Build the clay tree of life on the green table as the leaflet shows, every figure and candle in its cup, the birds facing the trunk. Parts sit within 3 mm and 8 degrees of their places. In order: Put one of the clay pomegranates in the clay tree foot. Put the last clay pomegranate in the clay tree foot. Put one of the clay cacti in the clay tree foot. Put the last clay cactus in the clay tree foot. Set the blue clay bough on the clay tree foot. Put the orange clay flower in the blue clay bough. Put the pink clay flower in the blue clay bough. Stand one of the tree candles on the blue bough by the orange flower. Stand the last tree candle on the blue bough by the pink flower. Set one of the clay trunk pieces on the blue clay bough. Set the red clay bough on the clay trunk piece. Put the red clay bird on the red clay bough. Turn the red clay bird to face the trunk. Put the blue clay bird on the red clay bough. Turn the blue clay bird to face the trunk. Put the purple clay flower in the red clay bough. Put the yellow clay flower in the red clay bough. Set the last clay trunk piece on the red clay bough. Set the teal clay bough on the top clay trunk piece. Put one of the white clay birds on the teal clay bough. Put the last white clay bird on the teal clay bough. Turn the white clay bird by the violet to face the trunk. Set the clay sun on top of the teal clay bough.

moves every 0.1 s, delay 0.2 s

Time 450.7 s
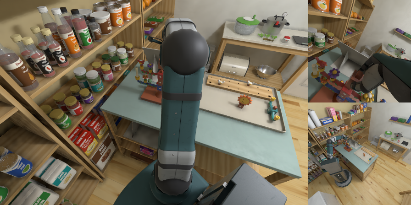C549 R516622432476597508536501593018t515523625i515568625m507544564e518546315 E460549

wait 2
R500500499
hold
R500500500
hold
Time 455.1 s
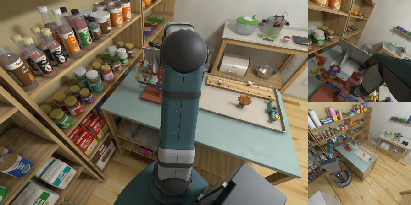C549 R516627432475597507536502593035t515512624i515581625m507544574e519547317 E460549

R534486485503510503500
R546500480504514503500
R550509478504515503500
R550515478503515503500
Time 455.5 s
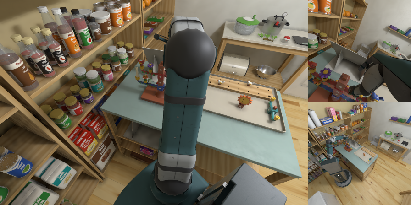C549 R526618428474596513546501589035t515512624i515581625m507544574e520544311 E460549

R550518478503515503500
R550519478504515503500
R551520477504515502500
R551520477504515502500
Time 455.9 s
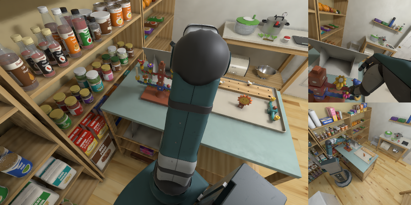C549 R543623421473594523562499578035t515512624i515581625m507544574e523542305 E460549

R550520478504515502500
R550520478505515502500
R551519478505515502500
R551519479505515502500
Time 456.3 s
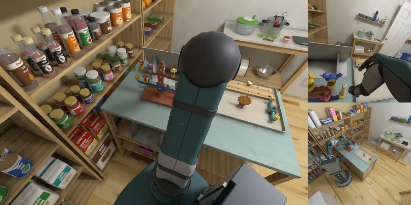C549 R566632411476590536579497561035t515512624i515581625m507544574e527542303 E460549

R551520480505515502500
R552520482505514501500
R552520483505514501500
R553519485505514501500
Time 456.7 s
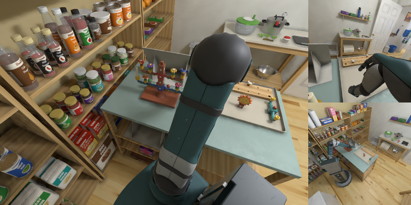C549 R586640403482586547591496542035t515512624i515581625m507544574e533543305 E460549

R553519486505513501500
R553519488505513501500
R554519490505512501500
R554518492505511500500
